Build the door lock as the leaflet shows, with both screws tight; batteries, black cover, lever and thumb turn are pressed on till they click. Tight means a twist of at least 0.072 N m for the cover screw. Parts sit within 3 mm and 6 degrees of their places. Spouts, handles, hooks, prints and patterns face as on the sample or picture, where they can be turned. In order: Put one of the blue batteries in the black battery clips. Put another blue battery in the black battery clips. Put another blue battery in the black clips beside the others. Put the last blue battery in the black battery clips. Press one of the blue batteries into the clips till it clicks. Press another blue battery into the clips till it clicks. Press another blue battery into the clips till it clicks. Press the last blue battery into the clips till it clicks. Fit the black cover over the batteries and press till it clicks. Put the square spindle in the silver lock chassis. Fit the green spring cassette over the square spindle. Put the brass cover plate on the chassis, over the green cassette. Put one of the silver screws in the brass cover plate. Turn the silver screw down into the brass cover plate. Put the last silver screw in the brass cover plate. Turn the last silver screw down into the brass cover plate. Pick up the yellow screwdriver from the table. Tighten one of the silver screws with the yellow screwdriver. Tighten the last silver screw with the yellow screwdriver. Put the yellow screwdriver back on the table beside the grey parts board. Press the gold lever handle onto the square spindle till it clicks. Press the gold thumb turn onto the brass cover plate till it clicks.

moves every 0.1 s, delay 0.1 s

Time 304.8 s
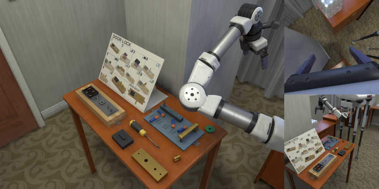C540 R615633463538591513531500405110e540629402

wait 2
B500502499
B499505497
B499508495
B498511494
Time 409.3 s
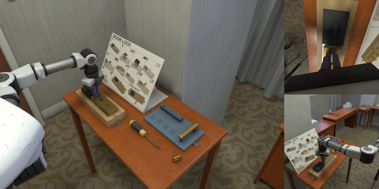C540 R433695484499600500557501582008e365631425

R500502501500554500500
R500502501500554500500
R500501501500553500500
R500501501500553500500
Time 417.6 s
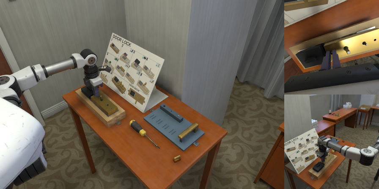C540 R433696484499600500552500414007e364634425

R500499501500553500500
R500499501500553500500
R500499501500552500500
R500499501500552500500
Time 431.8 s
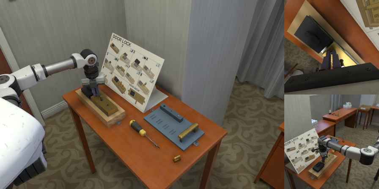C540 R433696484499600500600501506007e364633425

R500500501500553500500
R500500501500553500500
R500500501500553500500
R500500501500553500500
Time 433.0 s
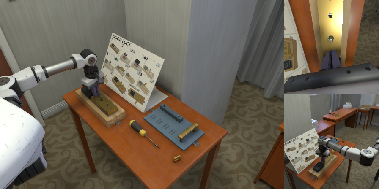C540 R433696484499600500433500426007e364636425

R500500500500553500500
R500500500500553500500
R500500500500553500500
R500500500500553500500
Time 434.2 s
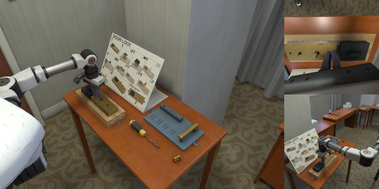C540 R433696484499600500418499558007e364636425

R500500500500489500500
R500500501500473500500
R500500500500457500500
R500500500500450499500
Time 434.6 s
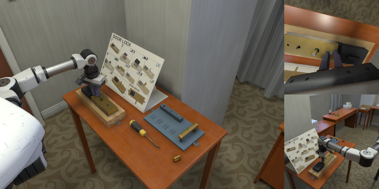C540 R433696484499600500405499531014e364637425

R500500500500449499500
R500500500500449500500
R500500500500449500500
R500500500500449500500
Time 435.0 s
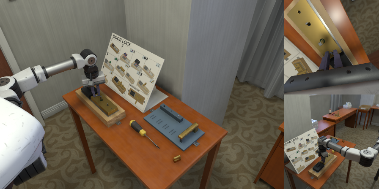C540 R433696484500600500410500457014e364636425

R500500500500449500500e500502500
R500500500500449500500
R500500500500449500500
R500500500500449500500
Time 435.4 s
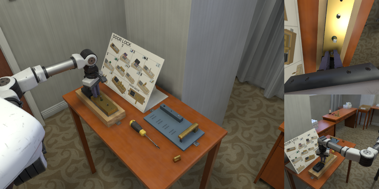C540 R433696484500600500465500406014e364636425

R500500500500449500500
R500500500501449500500
R500500500501449500500
R500500500500449499500e498501499
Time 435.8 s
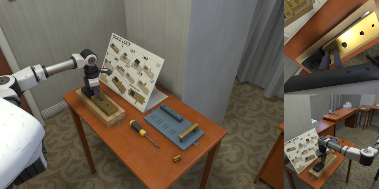C540 R433696484499600500539501408014e364635425

R500500500500449499500
R500500500500449500500
R500500500500453500500
R500500500500471500500
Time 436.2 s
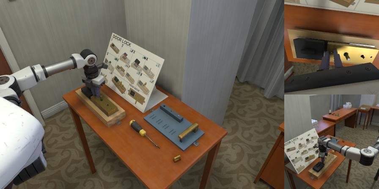C540 R433696484500600500592500461014e364634425

R500500500500489500500
hold
hold
R500500500500501500486
R500500500500502500500
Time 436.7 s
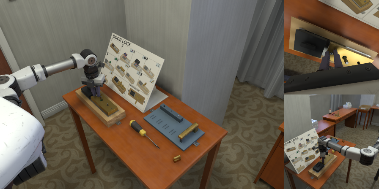C540 R433696484500600500597500478014e364634425

R500500500500506500500
R500500500500512500500
R500500500500527500500
R500500500500542500500
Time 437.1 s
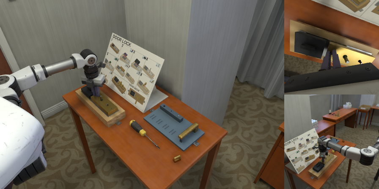C540 R433696484500600500595500468007e364634425

R500500500500549501500
R500500500500551501500
R500500500500551500500
R500500500500551500500
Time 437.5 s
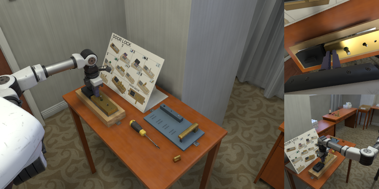C540 R433696484499600500553501415007e364634425

R500500500500551500500e501506501
R500500501500551500500
R500500501500551500500
R499500501500551500500
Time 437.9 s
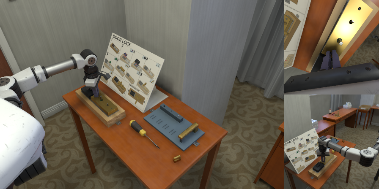C540 R433696484500600500480500402007e364636425

R500500501500551500500
R500500501500551500500
R500500501500551500500
R500500501500551500500
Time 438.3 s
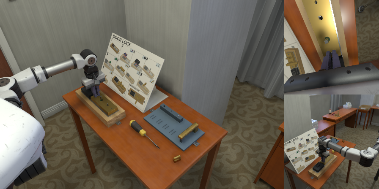C540 R433696483500600500417500444007e364637425

R500500501501551500500
R500500501501551500500
R500500501500551500500
R500500501500548501500
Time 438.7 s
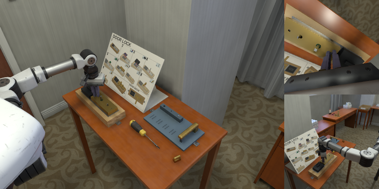C540 R433696484500600500401500516007e364637425

R500500500500530501500
R500500500500511500500
hold
hold
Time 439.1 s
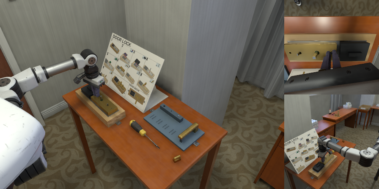C540 R433696484499600500419499558007e364637425

R500500500500500500511
hold
hold
hold
hold
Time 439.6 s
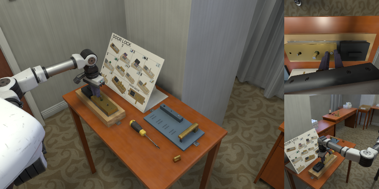C540 R433696484499600500419500558018e364637425

hold
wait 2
R501491500
R502482499500499500500
R509478497500495500500
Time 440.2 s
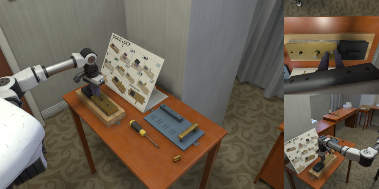C540 R433693484500600500419500558018e364636425

R518480494500489500500
R533485489500478500500
R546490484500469500500
R554495481500465500500
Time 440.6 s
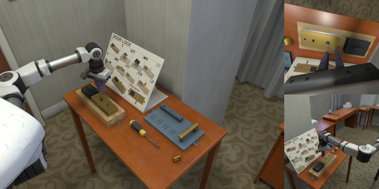C540 R444686480500600500407500537018e369632427

R556499480500464500500
R557501480500463500500
R557501481500463500500e543501511
R557502481500463500500
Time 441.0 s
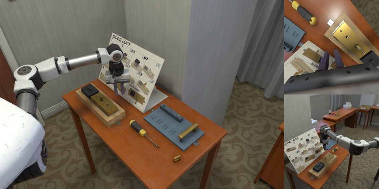C540 R469685473499600500401499483018e385629433

R556504481500462499500
R556505481500462499500
R556505481500463500500
R557506481501463500500
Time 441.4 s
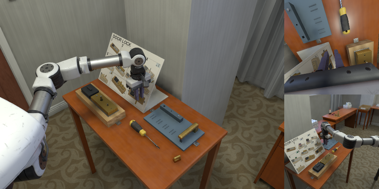C540 R494687465499600499425499433018e405629437

R557508481501463499500
R556509481500463499500
R555510481500464500500
R552512482501466500500
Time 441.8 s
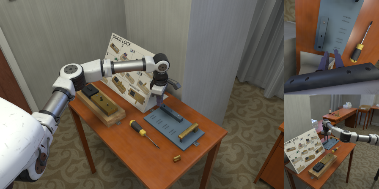C540 R519690457499600499472499404018e428630435

R546512484501470499500
R535510489500477499500
R524507493500484499500
R512504496500492500500
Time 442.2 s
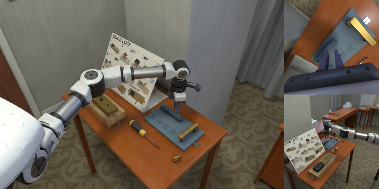C540 R537695452499600499512499401018e448633429

hold
hold
hold
R500511500501501499500
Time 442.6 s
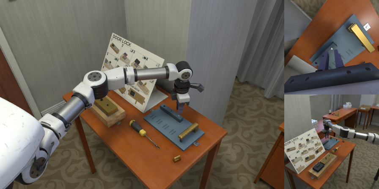C540 R539696451499600499516499401018e452634427

R500521500
R500522501
R500516501
R500509500
